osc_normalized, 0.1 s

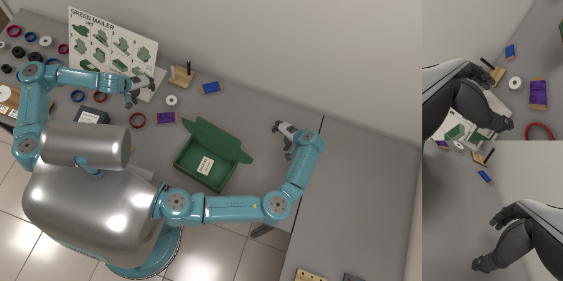R 516 -509 136, 0 0 -100, 71 71 0, 72, tips 15 3 125, 21 90 126, 4 91 125. L 473 68 194, 0 0 -100, -92 40 0, 72, tips 15 -3 125, 21 -90 126, 4 -90 125. Base. Camera -71 -348 1381, 36 8 -93, 34 -94 5

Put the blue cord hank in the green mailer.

[0.000, 0.000, 0.000, 0.000, 0.000, 0.000, -0.51, 0.000, 0.000, 0.000, 0.000, 0.000, 0.000, 0.000, 0.000, 0.000, 0.072, 0.089, 0.020, -0.005, 0.001, 0.090, -0.50, 0.000, 0.000, 0.000, 0.000, 0.000, 0.000, 0.000, 0.000, 0.000, 0.000, 0.000, 0.000]
